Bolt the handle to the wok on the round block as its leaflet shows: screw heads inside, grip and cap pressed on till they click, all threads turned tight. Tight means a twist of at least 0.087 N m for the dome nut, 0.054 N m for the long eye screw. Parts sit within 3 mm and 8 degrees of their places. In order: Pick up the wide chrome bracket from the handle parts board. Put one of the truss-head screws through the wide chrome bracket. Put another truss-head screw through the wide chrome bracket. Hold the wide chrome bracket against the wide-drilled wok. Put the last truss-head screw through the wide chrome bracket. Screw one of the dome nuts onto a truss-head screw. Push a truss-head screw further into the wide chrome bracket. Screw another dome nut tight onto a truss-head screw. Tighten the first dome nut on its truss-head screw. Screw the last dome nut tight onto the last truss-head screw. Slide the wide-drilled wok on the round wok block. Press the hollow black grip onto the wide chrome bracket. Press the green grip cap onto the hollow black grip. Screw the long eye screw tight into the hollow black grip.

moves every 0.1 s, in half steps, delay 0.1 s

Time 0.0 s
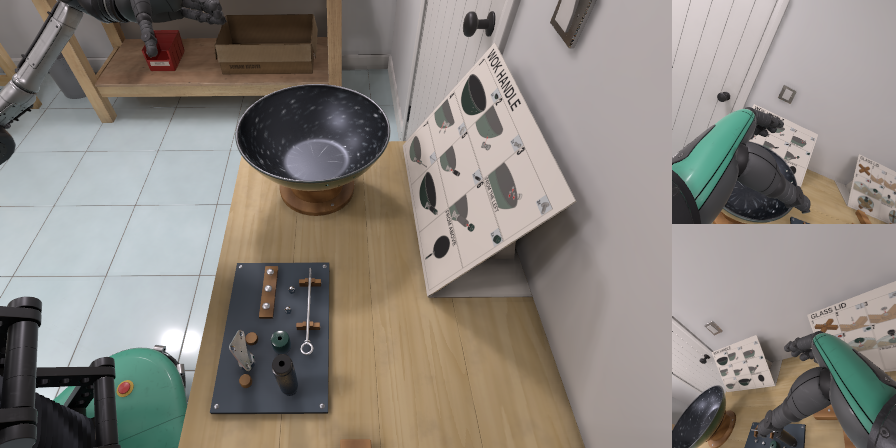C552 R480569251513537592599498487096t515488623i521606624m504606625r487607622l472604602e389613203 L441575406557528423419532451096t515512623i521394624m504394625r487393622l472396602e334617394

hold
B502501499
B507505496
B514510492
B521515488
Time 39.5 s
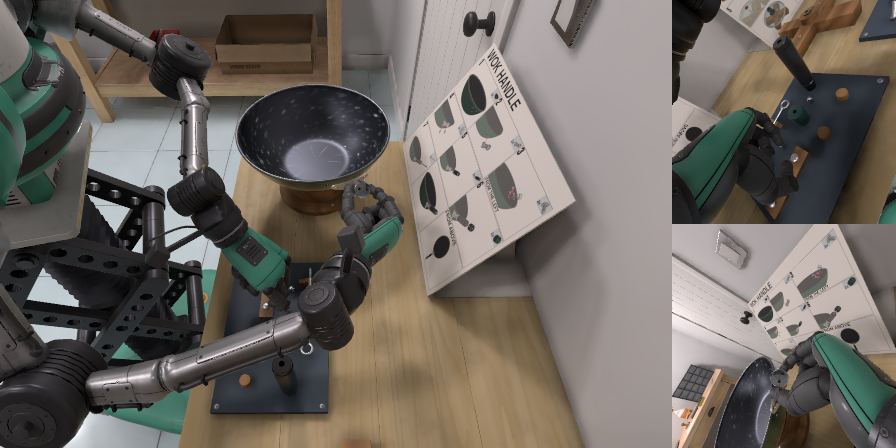C552 R509614355473507596594521526011t515529624i515564626m507545563r490543556l478542551e418621283 L469655330500600500417500556012t517472607i518434608m507456575r490460566l478461560e425603427

L500520500t500497499i500503499m500500499r500500499l501500499
L498526501t500498500i500502500l501500500
L498524501t500497499i500503499l500500499
L498516501t501493497i501506497m500500497r500500497l500500498
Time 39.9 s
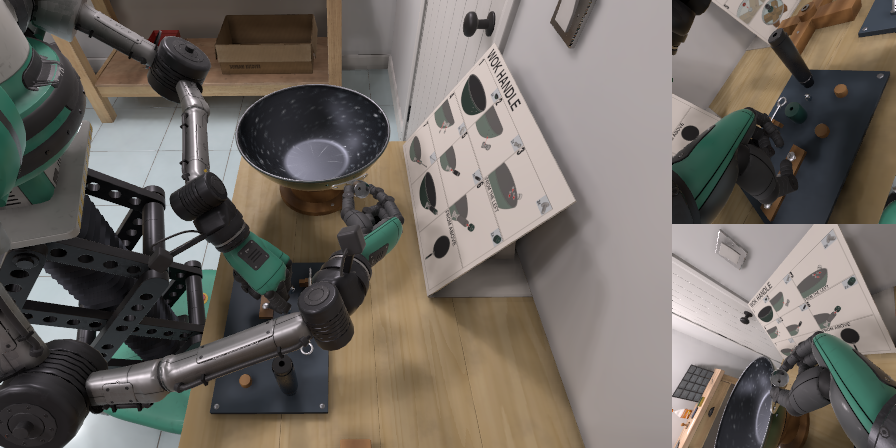C552 R509614355473507596594521526011t515529624i515564626m507545563r490543556l478542551e418621283 L469658330500600500417500556009t517470606i518436607m507456574r490460566l479461559e424604426

Lt501500500i500501500m500500501r500500501l500501500
L500500500t500498499i500503499m500500499r500500499l500500499
Lt500504502i500497502m500500502r500500502l500500501
Li500498501l500500501
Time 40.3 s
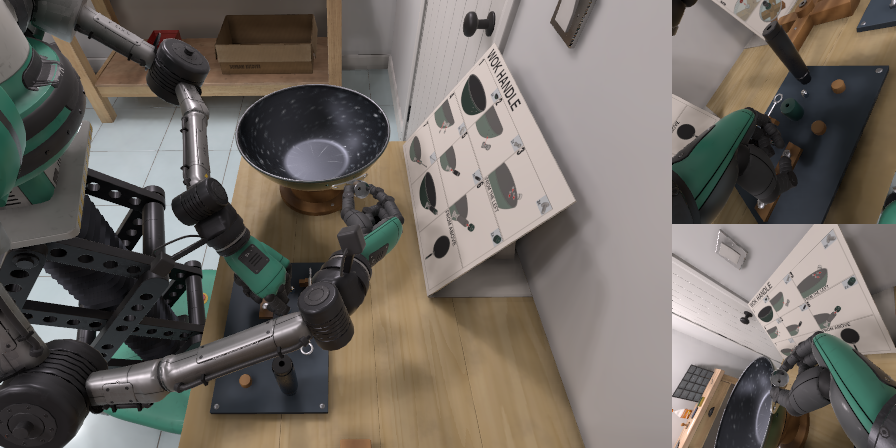C552 R509614355473507596594521526011t515529624i515564626m507545563r490543556l478542551e418621283 L469660330500600500417500556005t518467605i518439606m507457573r490460565l478461558e424605426

Lt500502501
hold
L500502500
L500504500
L500504500
L498504501
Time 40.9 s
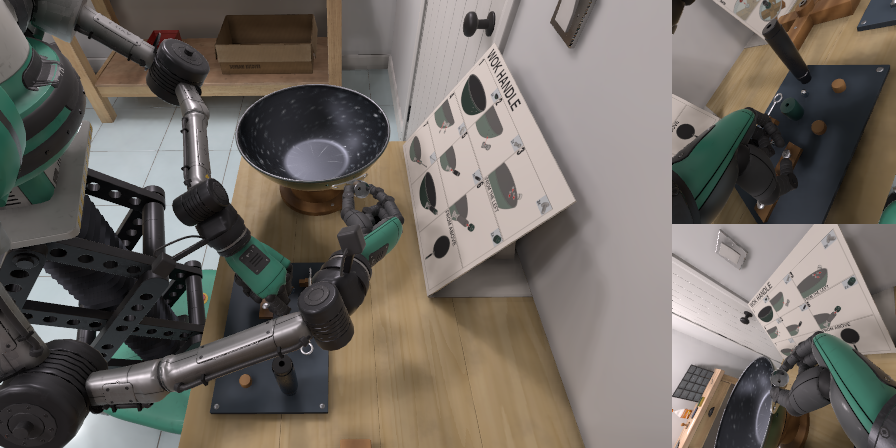C552 R509614355473507596594521526011t515529624i515564626m507545563r490543556l478542551e418621283 L469661330500600500417500556008t518469606i518437607m507457574r490460566l478461560e424605426

L498504501
L500504500
L500504500
L500504500e490512498
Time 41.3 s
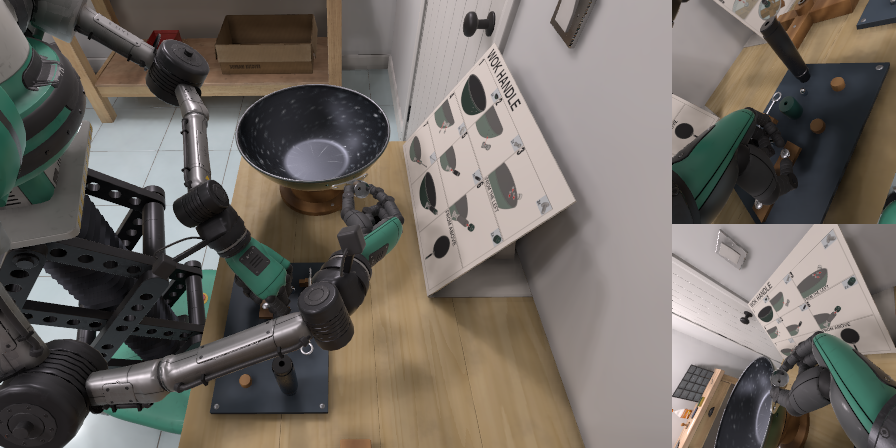C552 R509614355473507596594521526011t515529624i515564626m507545563r490543556l478542551e418621283 L469662330500600500417500556008t518469606i518437607m507457574r490460566l478461560e423606426

L500506500e485518496
Le488514497
L500504500
L500504500
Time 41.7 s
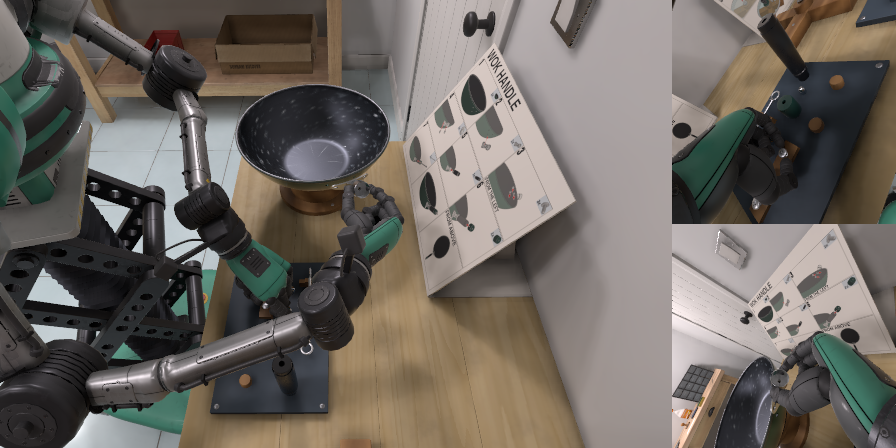C552 R509614355473507596594521526011t515529624i515564626m507545563r490543556l478542551e418621283 L469663330500600500417500556008t518469606i518437607m507457574r490460566l478461560e421608425

L498506501
L498506501
L500500500
Li499500502
hold
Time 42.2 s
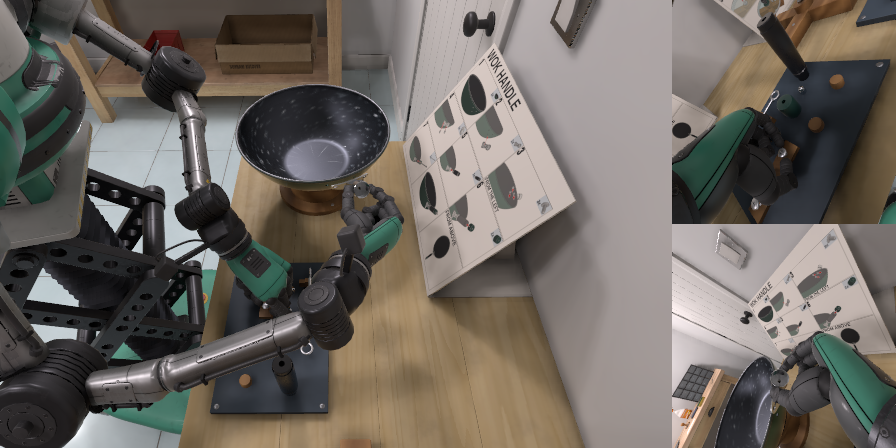C552 R509614355473507596594521526011t515529624i515564626m507545563r490543556l478542551e418621283 L469663330500600500417500556008t518469606i518437607m507457574r490460566l478461560e421608425

Rt505537484
hold
hold
L499500503
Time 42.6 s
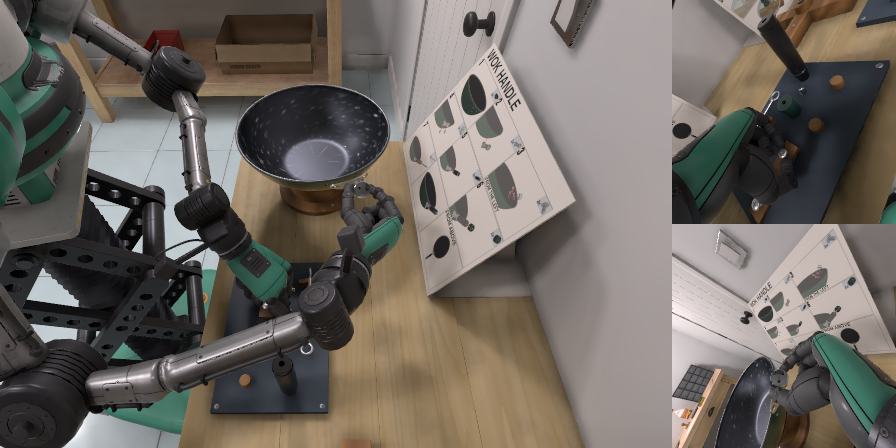C552 R509614355473507596594521526011t516529625i516564626m507545563r490543556l478542551e418621283 L469663330500600500417500556007t518469606i518437608m507457574r490460566l478461560e421608425

L499496503
L499496503i500499500
L498494501
hold
